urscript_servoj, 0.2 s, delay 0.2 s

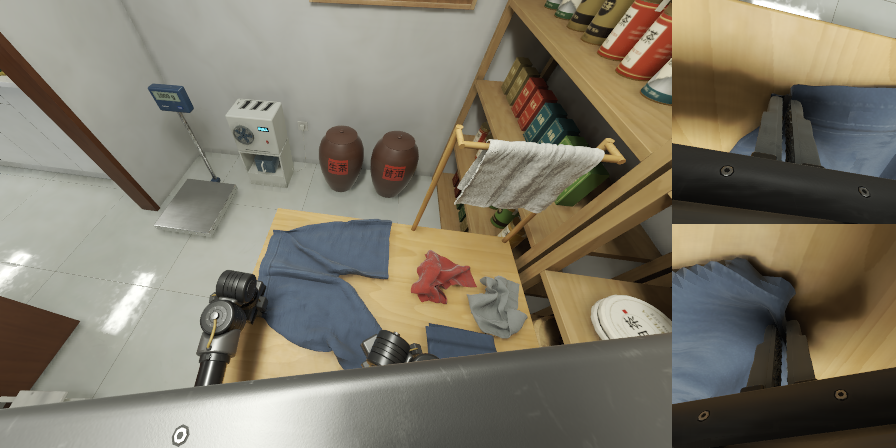R joints -19 16 -40 116 -11 -92 123, 191 -123 815, 0 1 -100, -93 -36 -1, 7. L joints -5 -1 -5 101 -12 -96 90, 372 210 815, 0 0 -100, 96 -28 0, 6. Torso joints 915. Base. Head -6 54. Camera 121 -7 1601, 58 -6 -81, -10 -100 0
servoj([-0.3290, 0.2763, -0.6971, 2.0313, -0.1981, -1.5977, 2.1443]) # right
rq_move(239) # right
servoj([-0.0953, -0.0191, -0.0791, 1.7712, -0.2038, -1.6784, 1.5667]) # left
rq_move(242) # left
set_torso([0.915])
set_base([0.000, 0.000, 0.0000])
set_head([-0.0984, 0.9486])

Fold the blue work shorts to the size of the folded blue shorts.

servoj([-0.3312, 0.2819, -0.7134, 2.0523, -0.1789, -1.6252, 2.1880]) # right
rq_move(238) # right
servoj([-0.1099, -0.0233, -0.0661, 1.8012, -0.2035, -1.6947, 1.5516]) # left
rq_move(239) # left
